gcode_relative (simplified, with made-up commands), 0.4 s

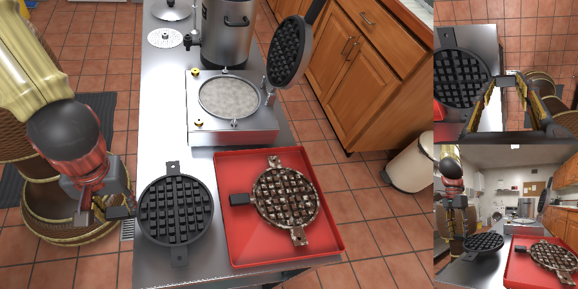R 281 -559 890, 0 0 -100, -97 24 0, 52. Camera 361 -826 1445, 29 51 -81, 92 -39 8

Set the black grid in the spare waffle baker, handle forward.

G91 G1 X0.7 Y0.3 Z40.8 A0.0 B0.0 C0.0 S36.4
